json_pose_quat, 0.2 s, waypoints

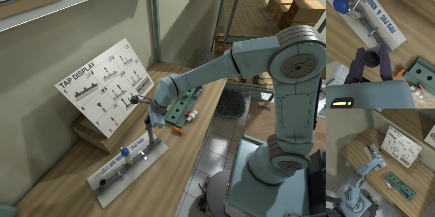R 590 142 212, 41 36 -84, 67 -75 1, 28. Camera 337 430 723, 33 -56 -76, -88 -47 -4
{"arm": {"position": [0.590, 0.142, 0.212], "rotation": [0.099, -0.895, -0.342, -0.268], "gripper": 0.028}}

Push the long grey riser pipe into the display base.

{"arm": {"position": [0.591, 0.142, 0.207], "rotation": [0.097, -0.895, -0.342, -0.268], "gripper": 0.000}}
